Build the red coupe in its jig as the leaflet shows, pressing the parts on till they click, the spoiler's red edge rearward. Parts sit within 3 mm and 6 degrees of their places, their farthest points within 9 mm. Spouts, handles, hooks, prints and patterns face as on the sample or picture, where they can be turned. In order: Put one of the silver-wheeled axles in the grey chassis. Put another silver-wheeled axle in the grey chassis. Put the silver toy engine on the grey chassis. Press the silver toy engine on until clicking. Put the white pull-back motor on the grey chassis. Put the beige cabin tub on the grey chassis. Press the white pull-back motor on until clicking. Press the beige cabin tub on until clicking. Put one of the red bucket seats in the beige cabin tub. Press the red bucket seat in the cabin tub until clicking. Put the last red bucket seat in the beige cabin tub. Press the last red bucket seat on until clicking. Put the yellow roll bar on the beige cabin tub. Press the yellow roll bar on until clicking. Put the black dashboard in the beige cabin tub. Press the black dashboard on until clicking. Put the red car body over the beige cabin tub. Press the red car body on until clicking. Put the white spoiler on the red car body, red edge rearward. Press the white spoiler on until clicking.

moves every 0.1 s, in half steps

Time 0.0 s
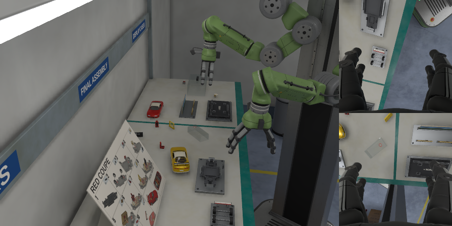C526 R547655662493600494507507600126t518426647i518574647m482574647r482426647e616616630 L572665517493600506599506508126t518574647i518426647m482426647r482574647e644621546

R503498500 L503498500
R503504500 L503504500
R503516500e500516500 L503516500e500516500
R502532501e500532500 L503532502e500532500
R502546501e500546500 L503546502e500544500
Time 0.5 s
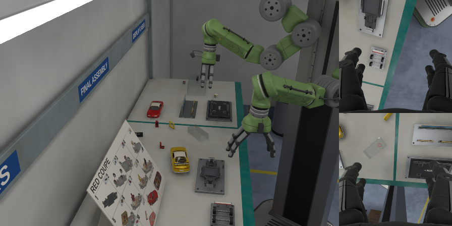C526 R547660662493600494507507600126t518426647i518574647m482574647r482426647e616619630 L573670517493600506599506508126t518574647i518426647m482426647r482574647e644624546

R502552501e501550498 L502552501e500548500
R504550501e501550498 L503550500e500550500
R504546501e500548500 L503546500e500548500
R504544501e500548500 L503544500e500548500
R502544501e500546500 L503544500e500546500
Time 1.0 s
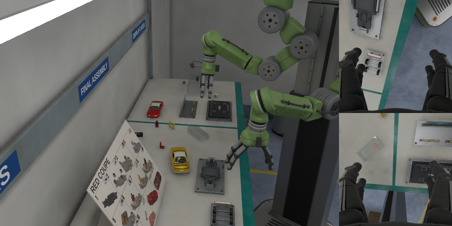C526 R547673662493600494507507600126t518426647i518574647m482574647r482426647e616632630 L573683517493600506599506508126t518574647i518426647m482426647r482574647e644636546

R502544501e500544500 L503544500e500546500
R502536501e500540500 L502536501e498542499
R503522500e500532500 L502522501e498532499
L502506501
hold
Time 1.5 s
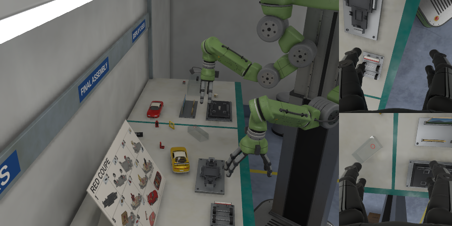C526 R547679662493600494507507600126t518426647i518574647m482574647r482426647e616640630 L572689517493600506599506508126t518574647i518426647m482426647r482574647e644645546

hold
hold
hold
B500500498
B500499490
B500498478
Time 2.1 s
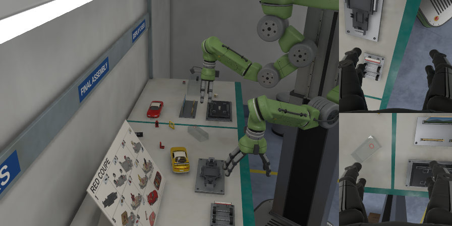C526 R548679664493600494509507599126t518426647i518574647m482574647r482426647e616640630 L571689518493600506600506507126t518574647i518426647m482426647r482574647e643645546

B499498464
B499497452
B499496442
B499495434
B498495427
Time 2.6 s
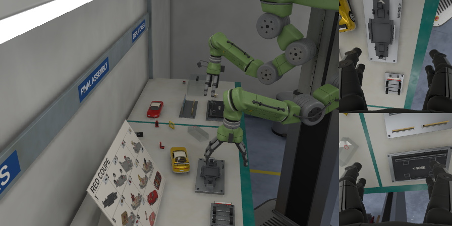C526 R558680687492600495528507596126t518426647i518574647m482574647r482426647e618640640 L553689539495600507599506487126t518574647i518426647m482426647r482574647e631645552

B498495421
B498495418
B499495418
B499495420
B499495424
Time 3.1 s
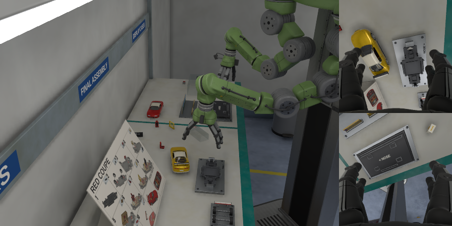C526 R582680716491600498554507584126t518426647i518574647m482574647r482426647e626640653 L535689576497600508591506460126t518574647i518426647m482426647r482574647e613645566

B498495429
B498496437
B499497446
B499497458
B500498470
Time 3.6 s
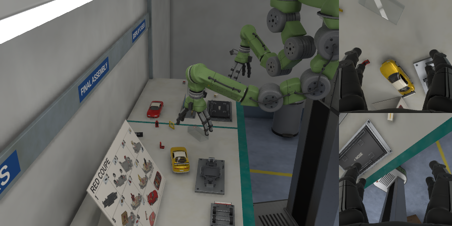C526 R603680732490600500569507572126t518426647i518574647m482574647r482426647e634640662 L529689604499600509582506443126t518574647i518426647m482426647r482574647e603645579

B500499483
hold
hold
hold
hold
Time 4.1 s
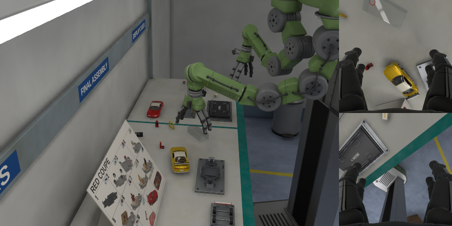C526 R605679732490600500571507571126t518426647i518574647m482574647r482426647e636640663 L529689606499600509581506441126t518574647i518426647m482426647r482574647e602645581

L503498500
hold
hold
hold
Rt500505500i500495500m500495500r500505500 L504498488499506502500t500495500i500505500m500505500r500495500
Rt500510500i500490500m500490500r500510500 L506500475496514502500t500489500i500511500m500511500r500489500
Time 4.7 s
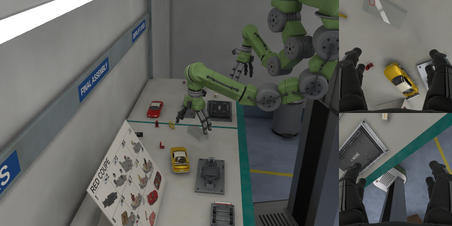C526 R605680733490600500571507570126t518427647i518573647m482573647r482427647e636640663 L529689605499600509580506440126t518573647i518427647m482427647r482573647e602645581

Rt500512500i500489500m500489500r500511500 L508500454493526503500t500488500i500512500m500512500r500488500
Rt500510500i500489500m500489500r500511500 L511500436492536501500t500490500i500511500m500511500r500489500
Rt500507500i500489500m500489500r500511500 L512502418489548502500t500493500i500511500m500511500r500489500
Rt500505500i500489500m500489500r500511500 L514502404486558502500t500495500i500511500m500511500r500489500
Rt500505500i500489500m500489500r500511500 L514502397486562502500t500495500i500504500m500504500r500496500
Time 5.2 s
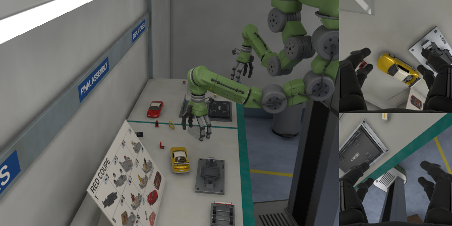C526 R605680733490600500571507570097t518442647i518555647m482555647r482445647e636640663 L531690588498600501554502416096t518557647i518445647m482445647r482555647e606645575

Rt500506500i500489500m500489500r500511500 L517502397486562500500t500494500i500504500m500504500r500496500
Rt500507500i500496500m500496500r500504500 L515502396484562498500t500498500i500506500m500506500r500494500
Rt500508500i500496500m500496500r500504500 L514502397482562497500t500484500i500531497m500531497r500469497
Ri500500499m500500499r500500499 L514502397483562496500t500500499i500501500m500501500r500499500
Rt500508500i500481498m500481498r500519498 L515502398483562493500t500494500i500505500m500505500r500495500
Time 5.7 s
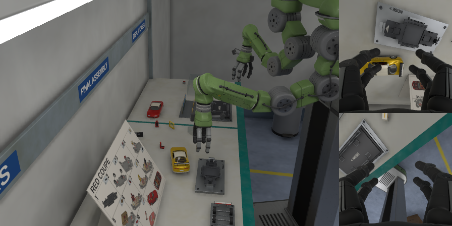C526 R605680732490600500571507570077t518453647i518546647m482546647r482454647e636640663 L534690561497599490502490401065t518545647i518465646m482465646r482535646e612644569

Rt500499500i500499500m500499500r500501500 L515502398483560493500t500505499i500485500m500485500r500515500
Rt500502499i500501500m500501500r500499500 L514502397483560493500t500502500
L514504397482560490500
Rt500502500e500502500 L515502398484562488500t500501500e509488480
L515502398482560487500
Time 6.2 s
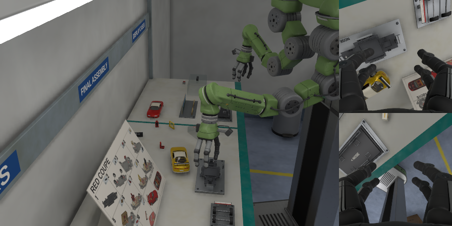C526 R605679732490600500571507570072t518456646i518543646m482543646r482457646e636640663 L538691535496597478449479416084t518550647i518451646m482451646r482549646e615642563

L515502398482560487500
L515504398482560485500
L514502397483560483500
L513500399481558482500
L513502399482558480500
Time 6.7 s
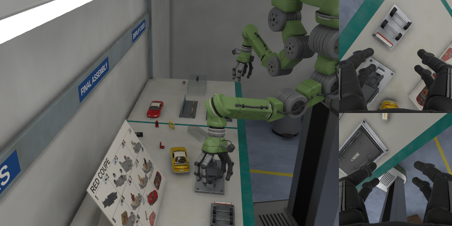C526 R605679732490600500571507570072t518456647i518544646m482544646r482456646e636640663 L541692508495594466412480457084t518550647i518450646m482450646r482550646e616641557

L514502400481558479500
L514504400482556477500
L515514403482554477500
L512524410483550478500
L509538438488534486500
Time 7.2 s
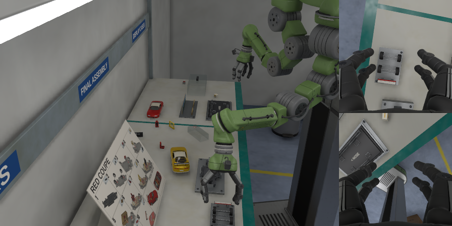C526 R605679732490600500571507571072t518456647i518544646m482544646r482456646e636640663 L544695483494590456400496506084t518550647i518450646m482450646r482550646e615640549

L504540466493518493500
L502528490497508498500
hold
hold
hold
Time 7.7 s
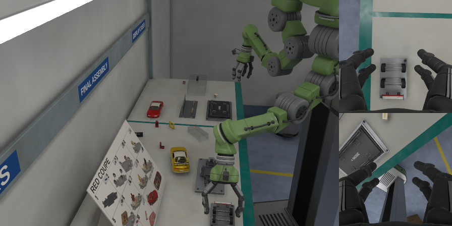C526 R605679732490600500571507571072t518456647i518544646m482544646r482456646e636640663 L545701478493588454401500515084t518550647i518450646m482450646r482550646e614642548

L502500501
hold
L503508502
L507520507
L510532510
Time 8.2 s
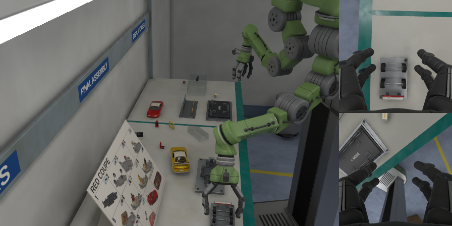C526 R605679732490600500571507571072t518456647i518544646m482544646r482456646e636640663 L545703478493588454401500515084t518550647i518450646m482450646r482550646e615643548

L509536509
L505536503
L502534501
L502526501
L502514501
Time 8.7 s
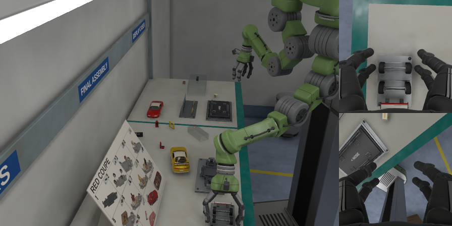C526 R605679732490600500571507570072t518456647i518544646m482544646r482456646e636640663 L546712479493588454401500514084t518550647i518450646m482450646r482550646e615646549

hold
hold
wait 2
L502498501
L502496501
hold
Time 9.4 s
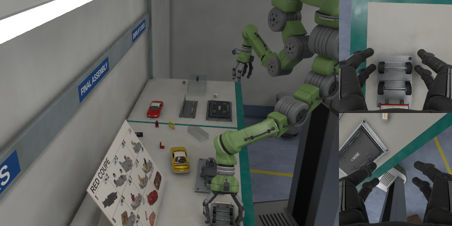C526 R605679732490600500571507570072t518456647i518544646m482544646r482456646e636640663 L546712480493588453401500515084t518550647i518450646m482450646r482550646e615646549

hold
hold
Lt500493500i500506500m500506500r500494500
hold
hold
L503498500t500499500i500505500m500505500r500495500
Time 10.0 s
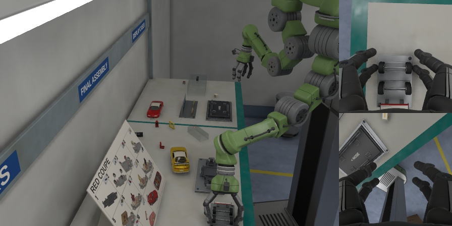C526 R605679732490600500571507571072t518456647i518544646m482544646r482456646e636640663 L546712480493588454401500515072t518543647i518456646m482456646r482544646e615646549

Li500504500m500504500r500496500
Lt500497500
Lt500495500i500507500m500507500r500493500
Lt500482498i500524496m500524496r500476496
Lt500473494i500539489m500539489r500461489
